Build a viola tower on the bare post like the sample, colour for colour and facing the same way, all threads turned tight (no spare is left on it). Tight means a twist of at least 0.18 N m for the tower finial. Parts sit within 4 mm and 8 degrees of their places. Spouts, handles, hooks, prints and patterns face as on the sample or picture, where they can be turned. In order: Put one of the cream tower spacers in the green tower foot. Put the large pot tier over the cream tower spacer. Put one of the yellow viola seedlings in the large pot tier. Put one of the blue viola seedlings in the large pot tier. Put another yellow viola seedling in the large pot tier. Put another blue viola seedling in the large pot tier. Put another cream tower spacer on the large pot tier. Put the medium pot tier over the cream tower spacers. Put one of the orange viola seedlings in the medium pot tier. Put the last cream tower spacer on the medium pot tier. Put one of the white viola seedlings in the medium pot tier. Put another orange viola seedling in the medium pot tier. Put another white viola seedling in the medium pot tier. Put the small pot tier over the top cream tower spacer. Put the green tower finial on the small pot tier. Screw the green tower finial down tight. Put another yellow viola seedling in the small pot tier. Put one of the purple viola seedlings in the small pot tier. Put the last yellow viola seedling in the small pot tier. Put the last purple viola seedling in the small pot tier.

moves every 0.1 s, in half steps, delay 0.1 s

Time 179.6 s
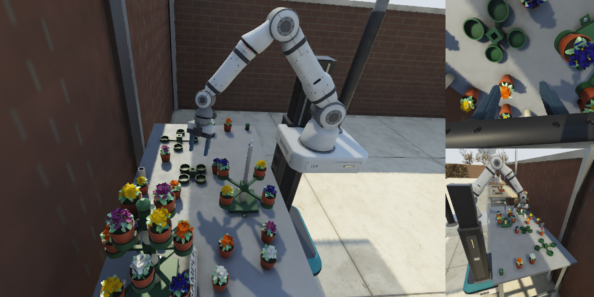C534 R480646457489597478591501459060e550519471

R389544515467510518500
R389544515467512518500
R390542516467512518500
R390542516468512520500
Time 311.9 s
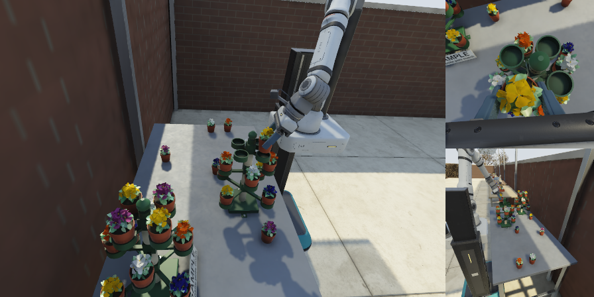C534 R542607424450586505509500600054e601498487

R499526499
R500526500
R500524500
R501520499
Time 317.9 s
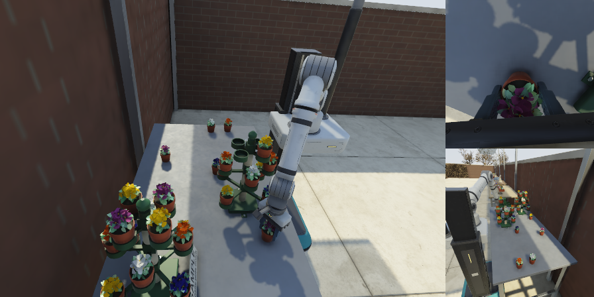C534 R554680387500600500436500577054e577543435

R496398499500496500500
R493390496500494500500
R488386495500492500500
R484386496500490500500
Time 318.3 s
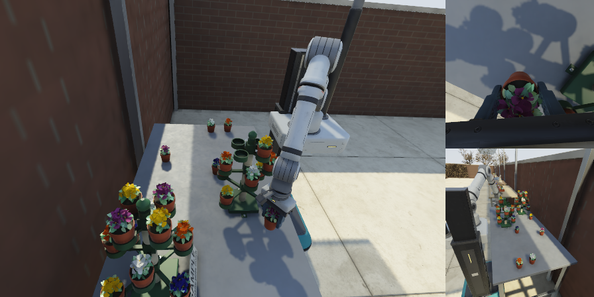C534 R553659387500600499434500575054e580530444

R480386498500488500500
R477388498500488500500
R472390501501488499500
R466392507501486499500
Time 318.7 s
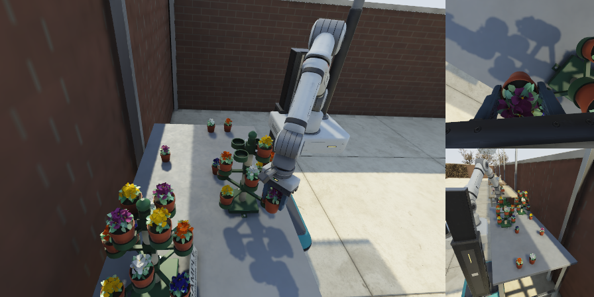C534 R550640386499600499429500570054e582522451

R460396523500486500500
R455404540500486500500
R453420560500488500500
R451436574501490501500
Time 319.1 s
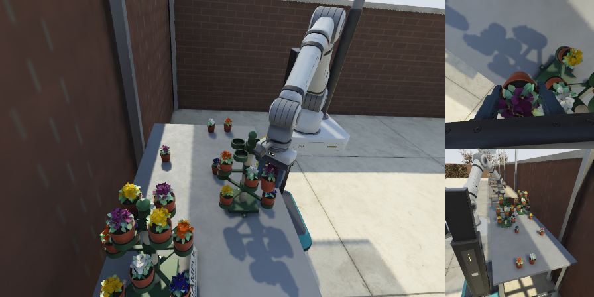C534 R541617392500600499422501562054e583513464

R449450589501492501500
R449460594501492501500
R452478591
R456492584
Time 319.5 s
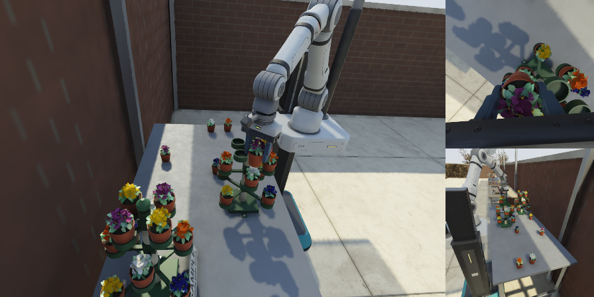C534 R532608407500600499419500558054e582508473

R463500567
R473502551
R486502528
hold
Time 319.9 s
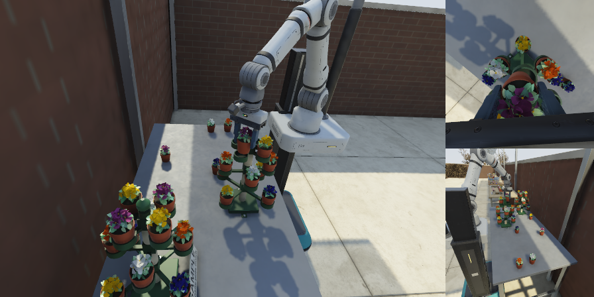C534 R524607421500600500418500557054e581505480

hold
hold
hold
R500510500
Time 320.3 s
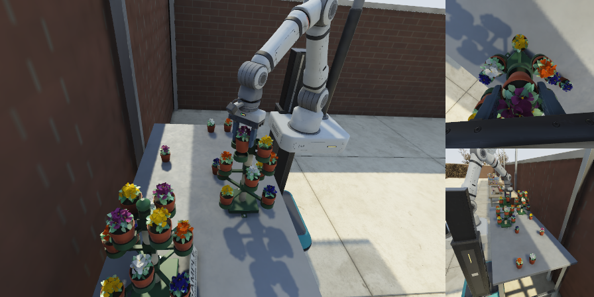C534 R523607422499600500418499558054e581505481

R500520497
R500526497
R499526499
R500524500
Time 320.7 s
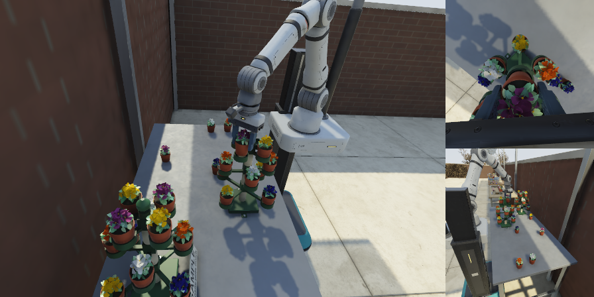C534 R523611422499600500418499558054e580506480

R501520501
R500514500
R500510500499500499512
hold
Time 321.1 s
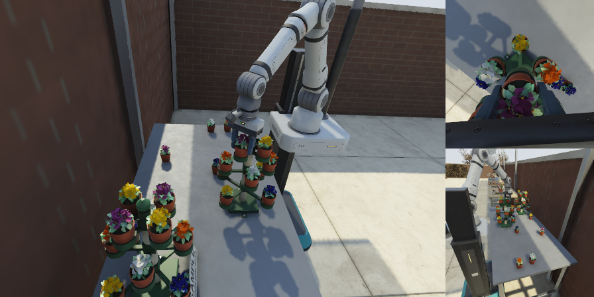C534 R523615422499600500418499558054e579507478

R500502500500500500500
hold
hold
hold
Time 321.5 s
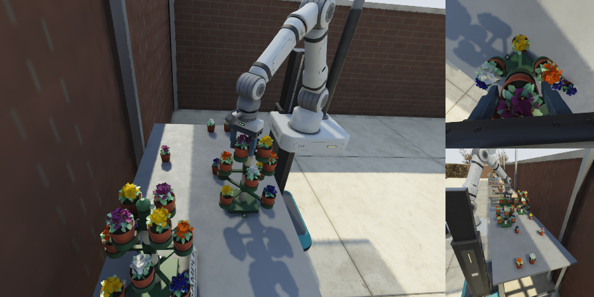C534 R523615422500600500418500558066e578507478

R499478501
R500456500
R500438500499500501500
R499438499
R492446490496500502500
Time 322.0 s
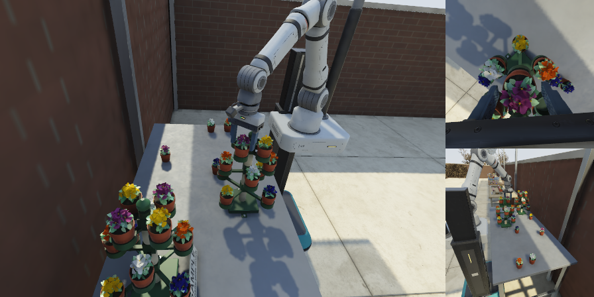C534 R523607422499600499418500558066e582505481

R481460480494500503500
R460484469494500503500
R436506463493500505512
R418534465492500506500
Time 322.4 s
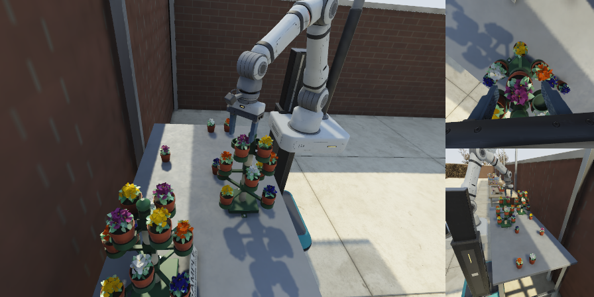C534 R520600418497600496418500557066e581505481

R407554474489500509500
R406570484486500512500
R406576490484500512500
R409580493484500512500
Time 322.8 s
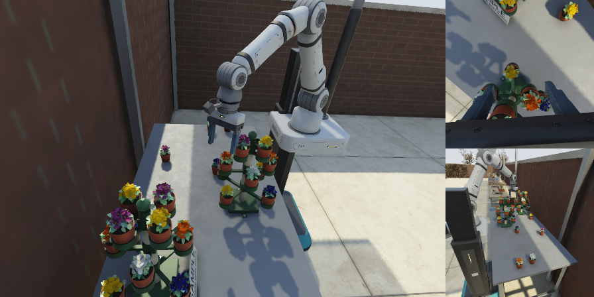C534 R502609413492599490418500557078e570512475

R411580497482500514500
R412582498482500514500
R412580498482502514500
R411582497482502514500
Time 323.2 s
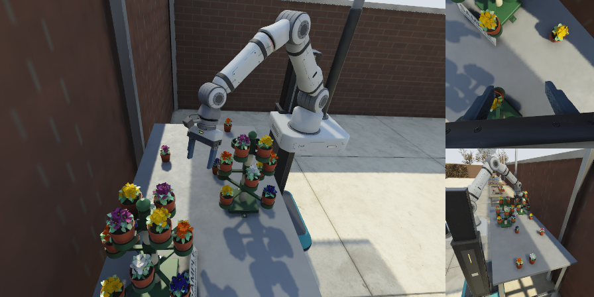C534 R485625411485596478418500557078e558522472

R411582497482500514500
R412582498485500513500
R411580497486500512500
R411578494488500510500
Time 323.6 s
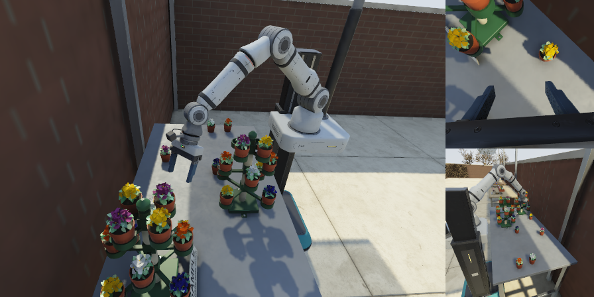C534 R467641410477592468418500558078e545535470

R409578493489500509500
R415572493490500508500
R423564492492500506500
R439550493
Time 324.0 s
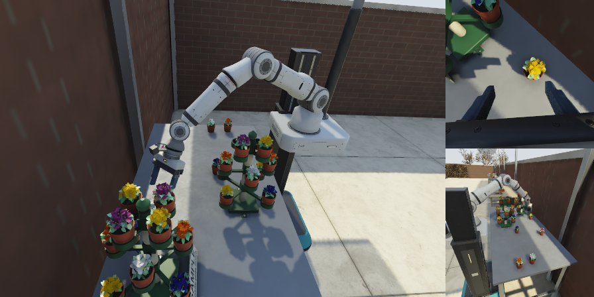C534 R449657409472588461418500557078e533553468

R453538495
R472520498
hold
R500498500
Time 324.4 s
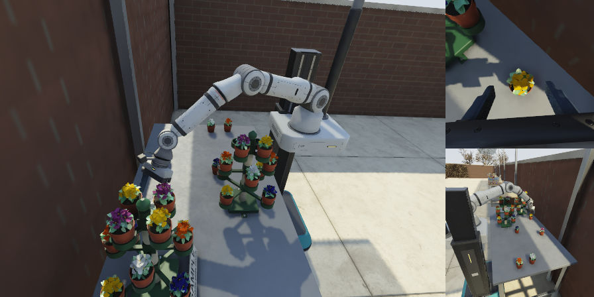C534 R439665408471587459418500557078e527567468

hold
hold
hold
R497514497
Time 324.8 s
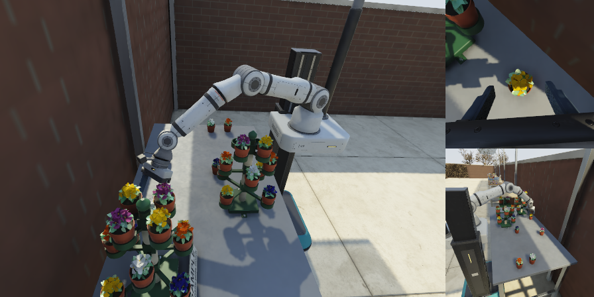C534 R439665408471587459418500557078e527567468

R495532493
R494550489
R491556486
R490560488
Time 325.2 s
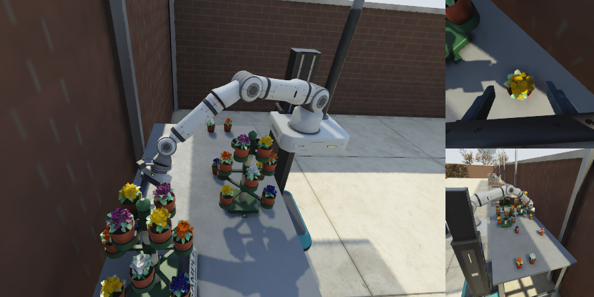C534 R438672406471587459418500557078e526572467

R491558489
R492546490
R495532493499500501473
R496518496
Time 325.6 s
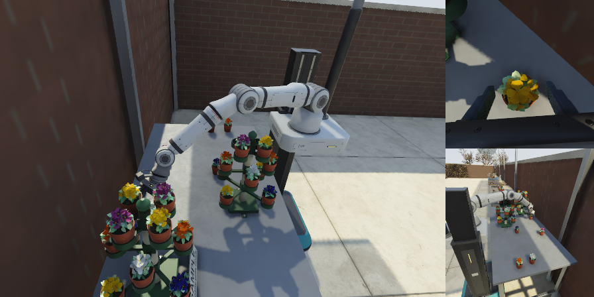C534 R437683404471587459418500557078e525586465

R497510497
hold
hold
hold
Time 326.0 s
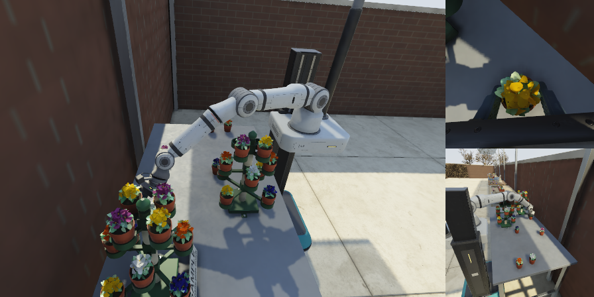C534 R436684403471586459418500557054e525588465

hold
hold
R500500500500500500497
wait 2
R501480501
R501460501
R506438503500498500500
R513430506501494499500
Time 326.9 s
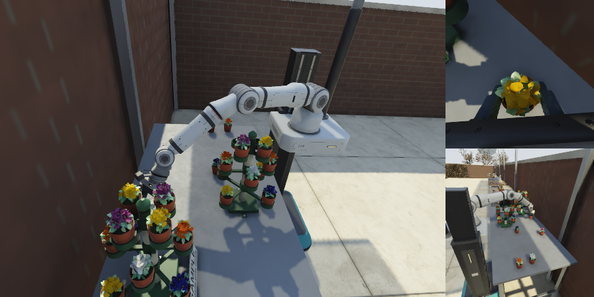C534 R437678403471586459418500557054e525581466

R529422516500490500500
R546416526500486500500
R562414535500484500500
R567414537501482499500
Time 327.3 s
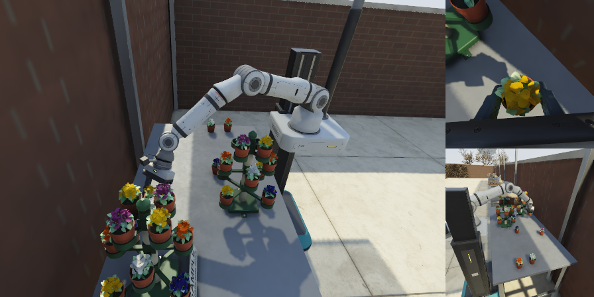C534 R443664407474586457414499551054e528567468

R571418538501480499500
R574418538500476500500
R575418539500476500500
R575420539501474499500
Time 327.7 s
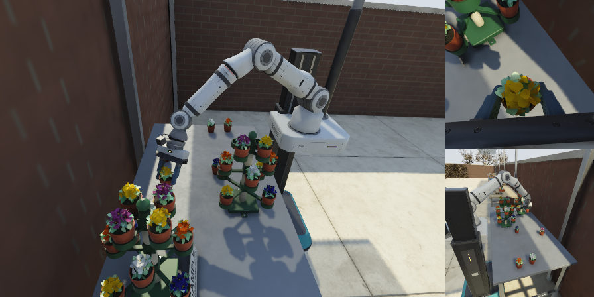C534 R459645416481586453407499537054e538539476

R575422539501474499500
R577422540501472499500
R580422540500472500500
R581422539499472499500
